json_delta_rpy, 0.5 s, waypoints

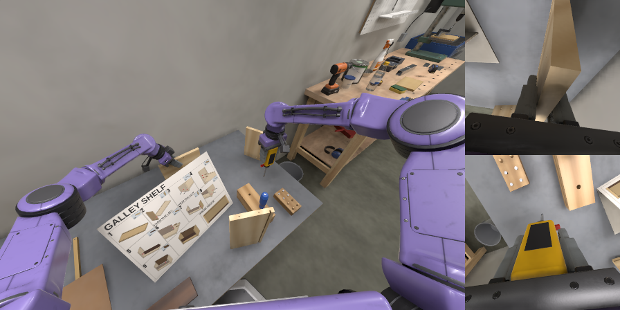R 581 -193 240, 0 0 -100, -35 94 0, 46. L 683 230 113, 24 -40 -88, 86 52 -1, 19. Base. Camera 131 -6 761, 67 -5 -74, -8 -100 0

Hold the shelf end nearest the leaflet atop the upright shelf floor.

{"right": {"position": {"x": -1.1, "y": -0.1, "z": 1.6}, "rotation": {"roll": 0.0, "pitch": -0.1, "yaw": 0.0}, "grip": 0.38}, "left": {"position": {"x": -0.8, "y": 0.1, "z": 21.8}, "rotation": {"roll": -0.2, "pitch": -0.1, "yaw": 0.0}, "grip": 0.00}, "base": {"forward": 0.2, "left": 0.0, "turn_left": 0.0}}
